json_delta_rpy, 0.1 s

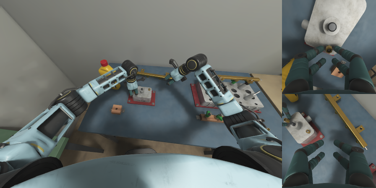R 549 -210 175, 35 30 -89, 65 -76 0, 23, tips 19 -20 131, 19 19 131, -19 19 131, -19 -19 131. L 515 34 94, 0 0 -100, -96 -28 0, 22, tips 19 19 131, 19 -20 131, -19 -16 130, -19 15 131. Base. Head -3 56. Camera 126 -5 648, 56 -3 -83, -5 -100 0

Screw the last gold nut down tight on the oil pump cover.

{"left": {"grip": 0.18, "ring": {"ring_x": 0.0, "ring_y": 1.0, "ring_z": 0.3}}}
